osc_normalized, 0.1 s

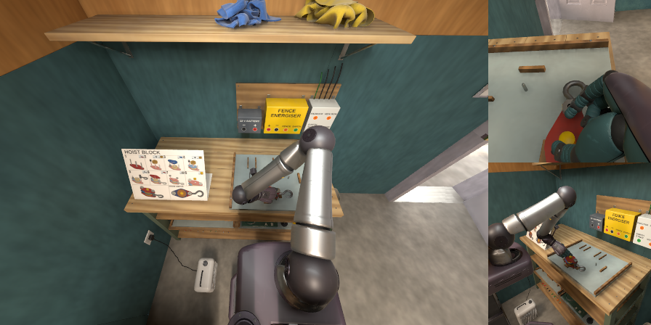R 460 37 117, 66 -13 -74, -21 -98 -2, 18, tips 15 23 125, 15 70 126, 7 44 74, -10 40 66, -21 40 59. Base. Camera 19 156 866, 63 2 -78, 3 -100 0

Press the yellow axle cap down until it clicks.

[0.000, 0.000, 0.000, 0.000, 0.000, 0.000, 0.69, 0.125, 0.078, -0.025, 0.003, 0.097, -0.009, -0.006, 0.028, 0.093, 0.000, -0.006, 0.047, 0.003, -0.004, 0.013, 0.000, 0.000, 0.000]
